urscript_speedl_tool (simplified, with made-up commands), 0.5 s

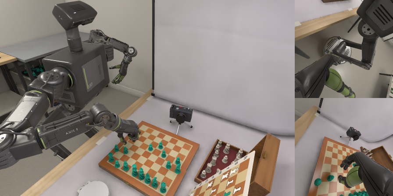R -90 602 586, 1 100 -1, 84 0 54, 24, tips 15 27 124, 24 67 125, 7 66 126, -10 41 65, -21 39 60. L -267 598 1235, -87 48 10, -24 -60 76, 96, tips 15 12 123, 21 -106 124, 4 -106 125, -13 -107 122, -28 -104 102. Base. Camera 1453, -1 55 84, 100 1 0

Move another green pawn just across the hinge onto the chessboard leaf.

right: speedl(in_tool([0.017, -0.035, 0.032, -0.02, 0.00, -0.46]), a=5)
right: rq_move(188)
right: set_thumb([0.000, 0.000, 0.000])
right: set_index([0.000, 0.000, 0.000])
right: set_middle([0.000, 0.000, 0.000])
right: set_ring([0.000, 0.000, 0.000])
right: set_little([0.000, 0.000, 0.000])
left: speedl(in_tool([0.001, 0.000, 0.000, 0.00, 0.00, 0.00]), a=5)
left: rq_move(0)
left: set_thumb([0.000, 0.000, 0.000])
left: set_index([0.000, 0.000, 0.000])
left: set_middle([0.000, 0.000, 0.000])
left: set_ring([0.000, 0.000, 0.000])
left: set_little([0.000, 0.000, 0.000])
set_base([0.000, 0.000, 0.000])
